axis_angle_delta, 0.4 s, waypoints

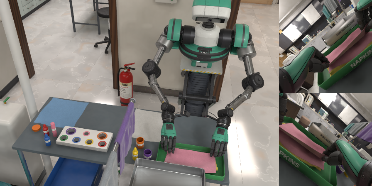R 753 -125 44, 44 8 -89, 88 15 45, 0, tips 16 42 125, 23 51 126, 4 49 127, -13 47 122, -28 49 109. L 737 82 45, 44 -7 -89, -88 16 -45, 0, tips 14 -43 124, 21 -52 126, 4 -51 125, -13 -47 121, -27 -49 109. Base. Camera 1743 -104 1115, -79 -15 -59, -19 98 1

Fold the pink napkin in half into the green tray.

right position: -0.2 0.0 -0.6; rotation: -0.06 1.00 0.00 1.1; thumb: 0.2 1.9 -0.8; index: -0.2 -1.1 -0.4; middle: 0.0 -0.7 -0.4; ring: 0.0 0.0 0.0; little: 0.1 0.1 0.0
left position: -0.1 0.1 -0.6; rotation: 0.23 0.97 0.05 1.6; thumb: 0.3 -1.8 -0.8; index: -0.1 1.4 -0.6; middle: 0.1 0.5 -0.3; ring: 0.0 -0.1 0.1; little: 0.0 -0.1 0.0
base: 0.0 0.0 0.0
